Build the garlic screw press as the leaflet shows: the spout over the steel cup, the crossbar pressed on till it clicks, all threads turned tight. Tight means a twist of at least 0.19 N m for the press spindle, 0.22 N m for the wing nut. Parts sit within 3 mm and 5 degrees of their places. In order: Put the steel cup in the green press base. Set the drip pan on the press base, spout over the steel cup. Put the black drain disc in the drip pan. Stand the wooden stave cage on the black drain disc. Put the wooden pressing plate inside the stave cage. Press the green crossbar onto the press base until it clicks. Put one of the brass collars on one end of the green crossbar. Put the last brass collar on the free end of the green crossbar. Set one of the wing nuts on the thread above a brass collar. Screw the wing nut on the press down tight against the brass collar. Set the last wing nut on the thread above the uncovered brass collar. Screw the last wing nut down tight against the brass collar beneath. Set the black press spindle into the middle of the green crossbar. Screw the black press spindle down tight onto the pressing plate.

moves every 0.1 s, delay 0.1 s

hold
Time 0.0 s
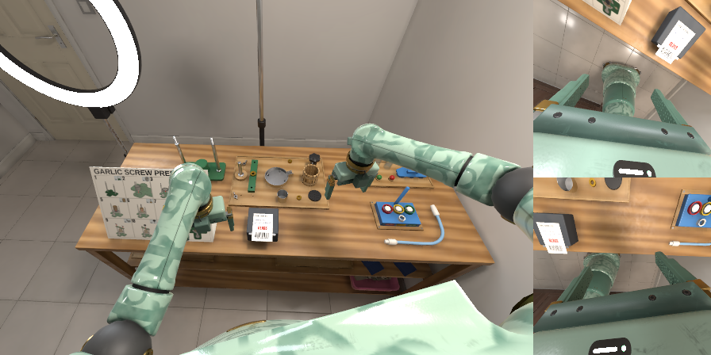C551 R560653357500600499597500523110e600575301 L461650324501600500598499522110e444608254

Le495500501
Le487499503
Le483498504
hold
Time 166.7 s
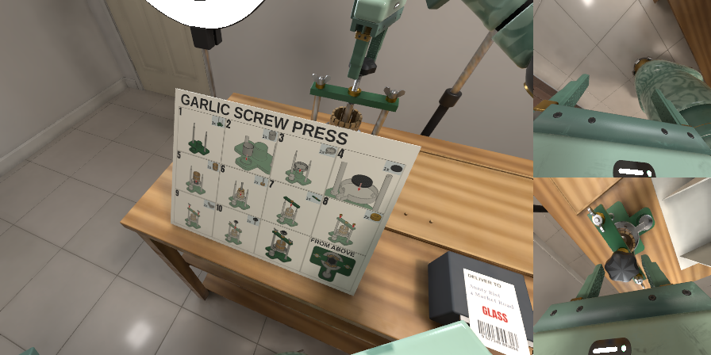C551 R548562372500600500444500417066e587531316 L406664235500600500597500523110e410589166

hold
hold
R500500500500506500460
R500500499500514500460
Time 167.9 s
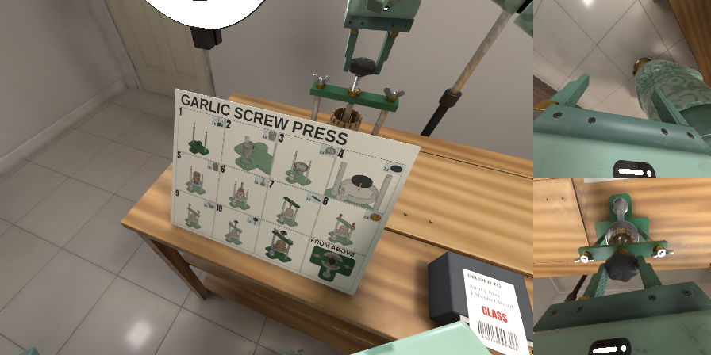C551 R548562372501600500409501541051e589522314 L406664235500600500597500523110e410589166

R500500499501555501500
R499500499501555502500e502485496
R499500499501556502500
R499500500501556501500
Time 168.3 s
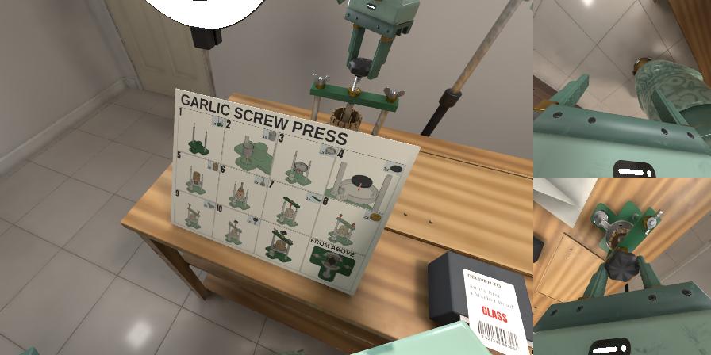C551 R548562372501600500468501595051e588516312 L405664235500600500597500523110e410589166

R499500500501554501500
R499500500502554501500
R499500500502556501500
R499501500502555500500
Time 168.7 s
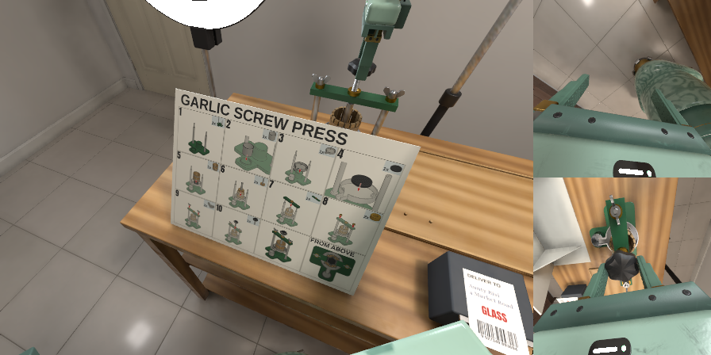C551 R548562372500600499545501589051e587512311 L405664235500600500597500523110e410589166

R500501500502555500500
R500501500501555500500
R500500500501555500500e500498500
R500500500501555500500e501501501
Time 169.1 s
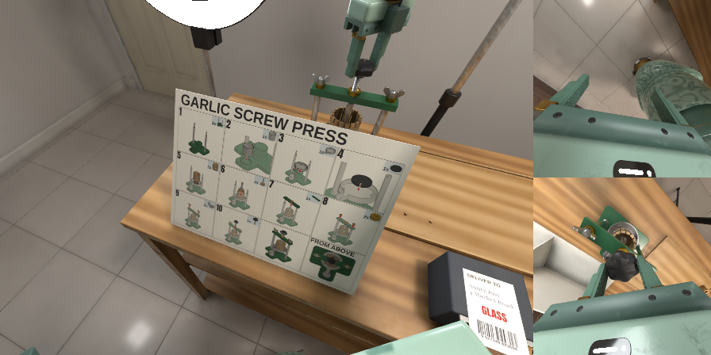C551 R548562372500600500596500529051e587509310 L406664235500600500597500523110e410589166

R500500500501555500500e501500500
R500500500501555500500e500500501
R500500500500556500500e499500501
R500500500500555500500e499499500
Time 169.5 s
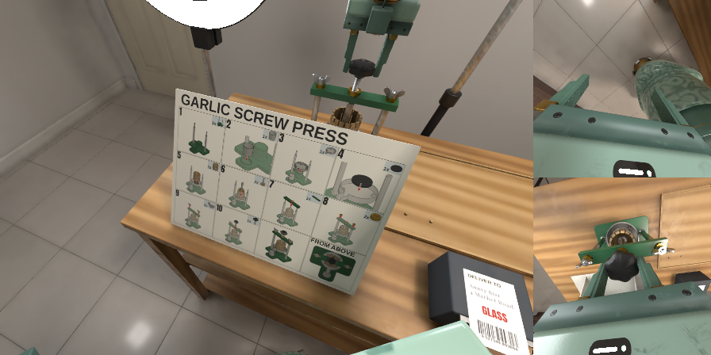C551 R548563372500600500587500451051e587509310 L405664235500600500597500523110e410589166

R500500500500555500500e501501499
R500500500500551500500
R500500500500533500500
R500500500500513500500
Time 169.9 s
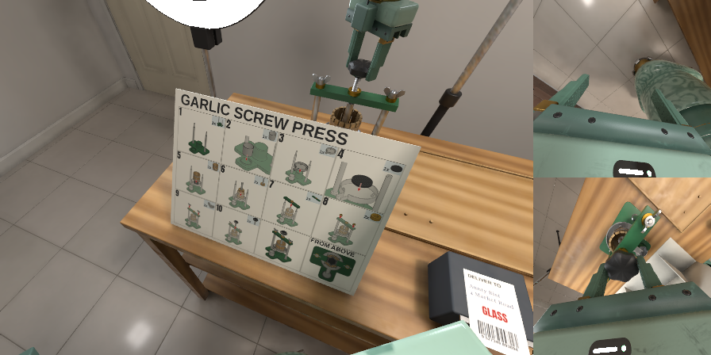C551 R548563372500600500538500407051e587508310 L406664235500600500597500523110e410589166

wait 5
R500501500
hold
hold
R500501500500483500515
R500501500500464500500
